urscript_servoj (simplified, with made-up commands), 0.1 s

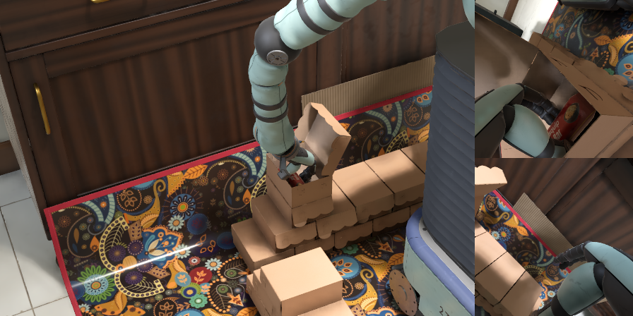R joints 36 24 -73 118 116 115 -136, 338 -20 414, 0 0 -100, 100 0 0, 81, tips 13 -10 103, 18 89 104, 3 90 105. L joints 63 46 -108 53 27 22 -10, 459 299 210, 26 14 -96, -3 99 14, 32, tips 12 -16 105, 18 -61 105, 3 -61 105. Torso joints 11. Camera -778 946 1397, 72 -29 -62, -41 -91 -5
right: servoj([0.6248, 0.4230, -1.2817, 2.0529, 2.0159, 1.9991, -2.3706])
right: rq_move(0)
right: set_thumb([0.013, -0.010, 0.103])
right: set_index([0.018, 0.089, 0.104])
right: set_middle([0.003, 0.090, 0.105])
left: servoj([1.0982, 0.8051, -1.8925, 0.9215, 0.4790, 0.3925, -0.1695])
left: rq_move(152)
left: set_thumb([0.012, -0.016, 0.105])
left: set_index([0.018, -0.061, 0.105])
left: set_middle([0.003, -0.061, 0.105])
set_torso([0.011])

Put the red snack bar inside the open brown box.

left: servoj([1.0982, 0.8057, -1.8914, 0.9229, 0.4799, 0.3899, -0.1699])
left: rq_move(139)
left: set_thumb([0.012, -0.014, 0.105])
left: set_index([0.018, -0.063, 0.105])
left: set_middle([0.003, -0.064, 0.105])
